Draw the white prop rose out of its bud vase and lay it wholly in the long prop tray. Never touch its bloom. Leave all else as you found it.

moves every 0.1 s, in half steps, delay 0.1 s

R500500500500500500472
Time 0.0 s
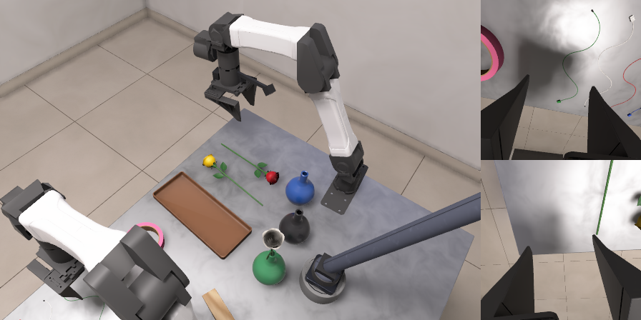C552 R508692444503600498446500416075 L429695318502600499447501415075

R497500488497502500500
R492502465492504501500
R487506436482508501500
R483506408474512500500
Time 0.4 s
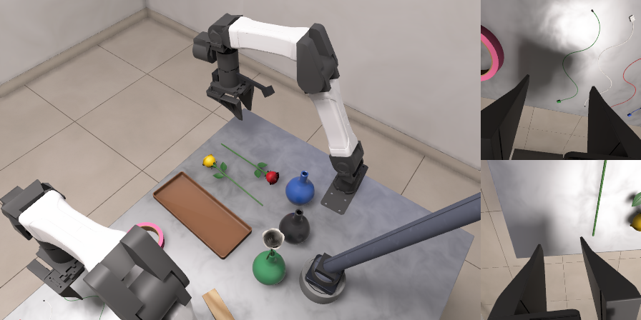C552 R507692440502600494445497417047 L429695318502600499447501415075

R481502388470516499500
R483498380467516497500
R487496378467516494500
R494494378466518491500
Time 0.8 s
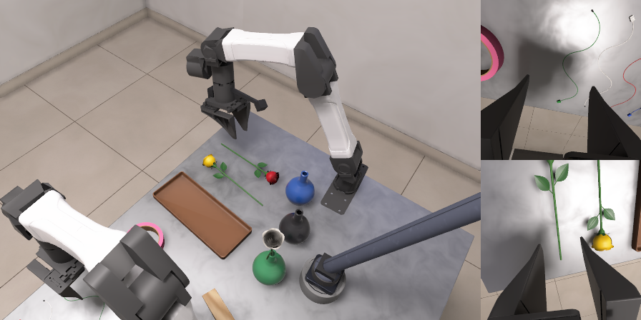C552 R503693420502597475437482425047 L429695318502600499447501415075

R500490380466518488500
R505486384467518487500
R506482388468516482500
R510480393470516479500
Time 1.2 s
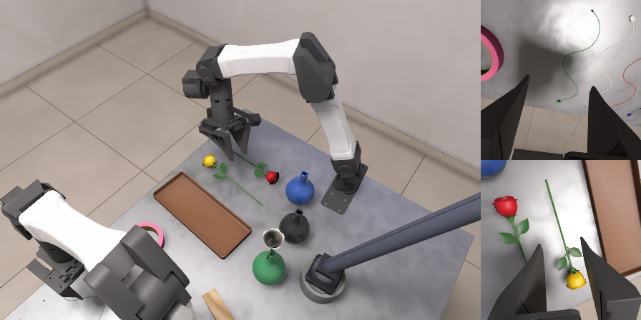C552 R503692398505589454427472438047 L429695318502600499447501415075

R512478397472516478500
R518478400473514476500
R521480405473514473500
R522482410475514470500
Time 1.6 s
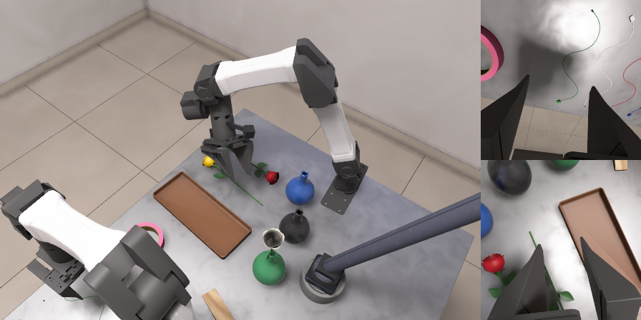C552 R505688378513577438417474451047 L429695318502600499447501415075

R521482415478512470500
R523480416479510468500
R525480420479510468500
R526482429483510466500
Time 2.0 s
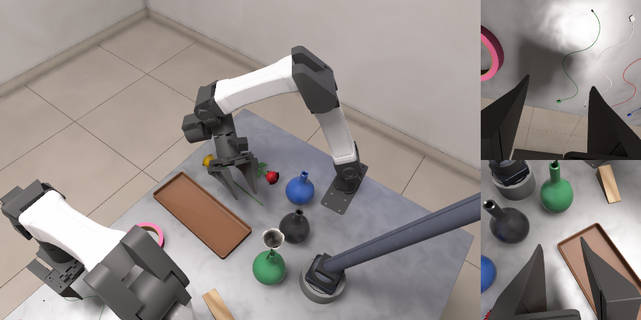C552 R509685362522564426409485461047 L429695318502600499447501415075

R526484434484510465500
R528486435486508463500
R526488444488506467500
R521492460491504475500
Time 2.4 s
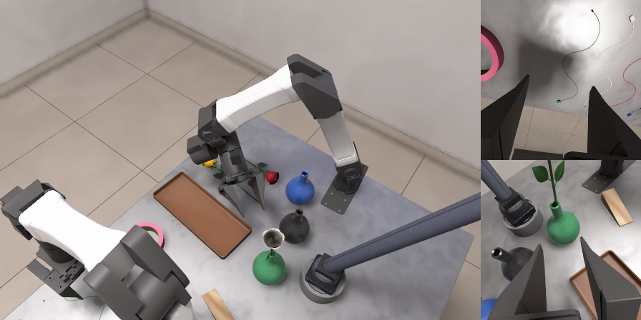C552 R514683350530550419406503467047 L429695318502600499447501415075

R514496476496502486500
R507500488498500493500
hold
hold
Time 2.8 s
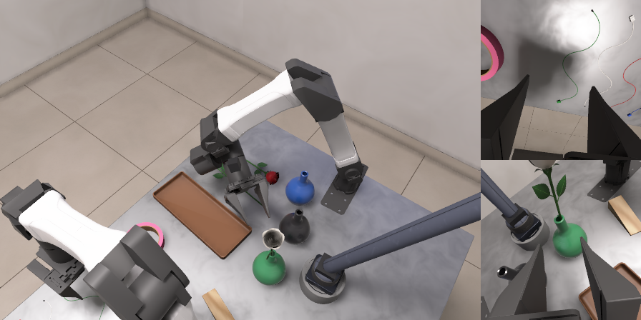C552 R516682346533545417406510468047 L429695318502600499447501415075

R510504477
R519506454499502502500
R526508434498502503500
R527504430496502505500
R525504436
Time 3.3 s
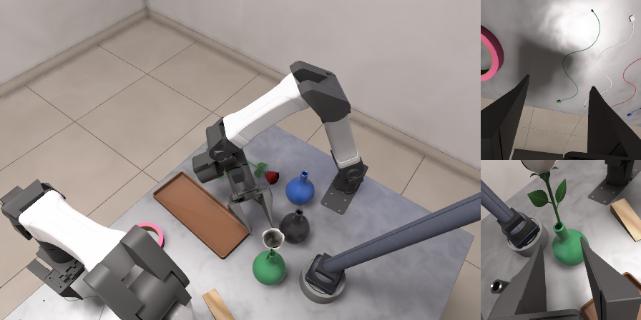C552 R518684339532545417405509469047 L429695318502600499447501415075

R524504447
R520502462
R517498475
R511496486
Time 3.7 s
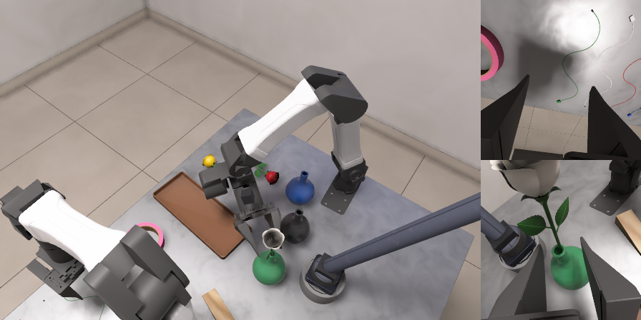C552 R522686328531545416405508469047 L429695318502600499447501415075

hold
hold
hold
R505486494497500500489
R505478491
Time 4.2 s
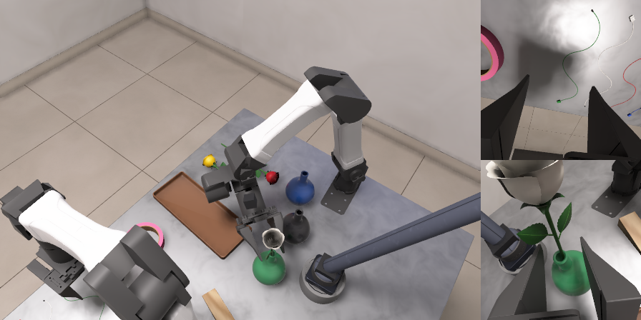C552 R523686327531545416405508469047 L429695318502600499447501415075

R503480492
hold
hold
hold
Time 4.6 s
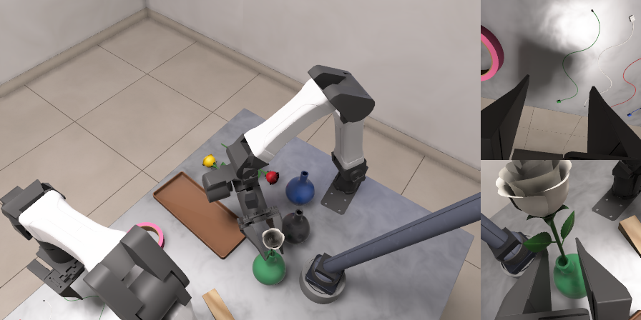C552 R523684326531546416405508469036 L429695318502600499447501415075

hold
hold
R500490497497500500464
hold
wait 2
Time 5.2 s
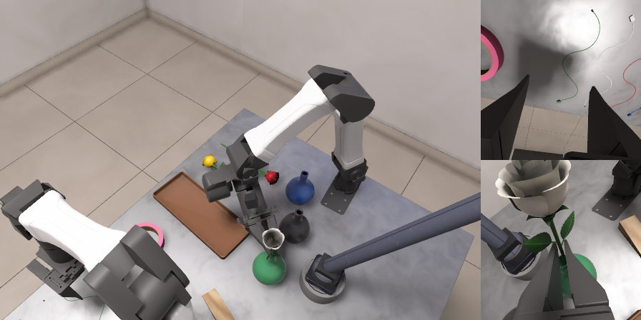C552 R523684326530546416405508470003 L429695318502600499447501415075

hold
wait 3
R501478498492500504500
R502462501485498509500
R506446505481498511500
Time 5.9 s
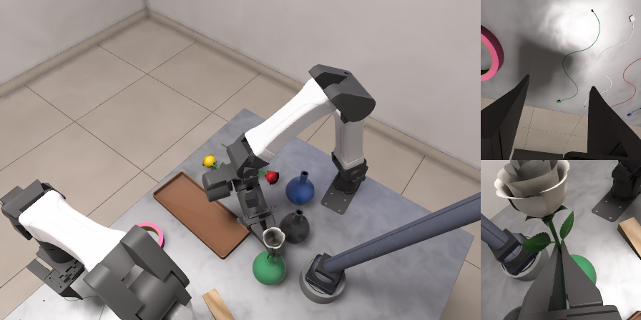C552 R523682326530544415405506470003 L429695318502600499447501415075

R508434509480498510500
R504426508484500508500
R501424506489500504500
R500422503
